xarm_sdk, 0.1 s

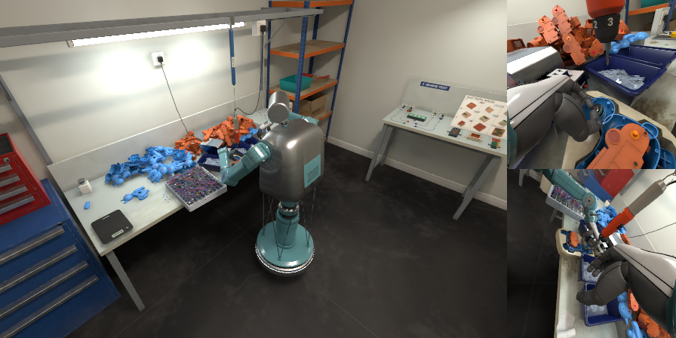R 435 -231 191, 0 0 -100, 57 82 0, 45, tips 15 17 125, 21 77 126, 4 76 125. L 564 -16 35, -17 -51 -84, -92 38 -4, 1, tips 19 -34 106, 19 -56 108, 7 -44 64. Base. Camera -665 1055 1110, 56 -59 -59, -73 -68 -1
right.set_servo_cartesian([434.8, -231.0, 190.8, -179.9, 0.0, 144.9])
right.set_gripper_position(395)
right.move_thumb(14.9, 16.8, 124.6)
right.move_index(21.0, 76.6, 125.7)
right.move_middle(4.5, 76.2, 125.2)
left.set_servo_cartesian([563.8, -16.0, 34.8, -177.2, -32.2, -114.1])
left.set_gripper_position(8)
left.move_thumb(19.2, -34.4, 106.3)
left.move_index(18.8, -56.1, 108.2)
left.move_middle(6.6, -44.4, 64.0)
base.move(0.0, 0.0, 0.0)

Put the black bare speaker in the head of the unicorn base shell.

right.set_servo_cartesian([435.1, -230.9, 190.8, -179.9, 0.0, 144.9])
right.set_gripper_position(394)
right.move_thumb(14.8, 16.5, 124.6)
right.move_index(20.9, 76.7, 125.7)
right.move_middle(4.5, 76.1, 125.2)
left.set_servo_cartesian([563.3, -15.1, 32.2, -177.5, -32.2, -114.0])
left.set_gripper_position(47)
left.move_thumb(18.7, -30.9, 106.2)
left.move_index(18.8, -58.5, 108.3)
left.move_middle(6.6, -44.4, 64.3)
base.move(0.0, -0.1, 0.0)
